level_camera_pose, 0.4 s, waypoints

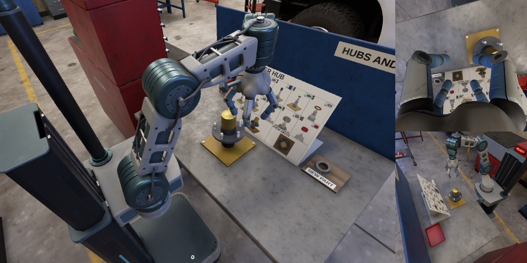R 130 462 538, 0 100 0, 31 0 95, 73, tips 0 -46 157, 46 0 157, 0 46 157, -46 0 157. Base. Camera 742, -6 70 71, 100 8 0
R533616384500600500531500595073t500500500i500500500m500500500r500500500 B500500500

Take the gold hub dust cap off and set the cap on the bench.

R526619400500600500568500573084t500494501i505500501m500505501r495500501
